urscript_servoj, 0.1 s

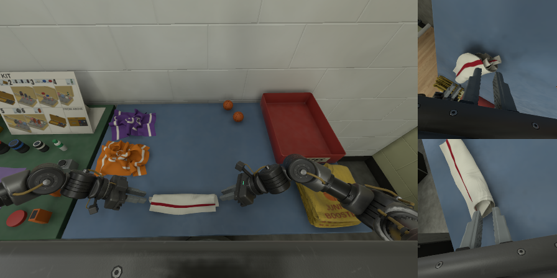R joints 25 37 -56 117 -58 -21 66, 329 -60 854, -2 71 -71, 92 -27 -29, 18. L joints 22 66 -59 116 -42 4 54, 321 253 855, 2 -71 -71, 90 32 -29, 20. Torso joints 824. Base. Head 0 54. Camera 123 0 1510, 58 0 -81, 0 -100 0
servoj([0.4425, 0.6399, -0.9808, 2.0439, -1.0077, -0.3583, 1.1560]) # right
rq_move(214) # right
servoj([0.3831, 1.1522, -1.0254, 2.0180, -0.7396, 0.0647, 0.9387]) # left
rq_move(208) # left
set_torso([0.824])
set_base([0.000, 0.000, 0.0000])
set_head([-0.0014, 0.9489])

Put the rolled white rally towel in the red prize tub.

servoj([0.4399, 0.6421, -0.9801, 2.0466, -1.0044, -0.3588, 1.1473]) # right
servoj([0.3837, 1.1530, -1.0254, 2.0192, -0.7411, 0.0646, 0.9326]) # left
set_base([0.000, 0.000, 0.0001])
set_head([-0.0024, 0.9489])
